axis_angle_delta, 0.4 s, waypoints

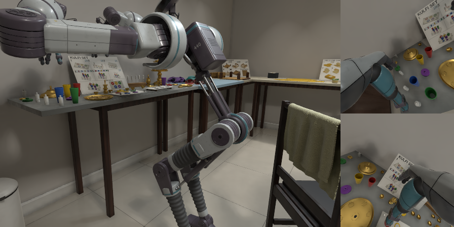R 688 84 1090, 0 0 -100, 100 0 0, 119, tips 21 -14 152, 30 130 154, 6 130 155. L 617 420 1046, -1 0 -100, -100 -6 1, 119, tips 21 14 152, 30 -130 154, 6 -130 154. Base. Camera -550 932 1047, 60 -77 -24, -79 -61 0

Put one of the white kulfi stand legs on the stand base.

right position: 0.0 0.0 0.0
left position: 0.3 5.7 -2.6; rotation: -0.03 -0.01 1.00 10.0
base: 0.0 0.0 0.0
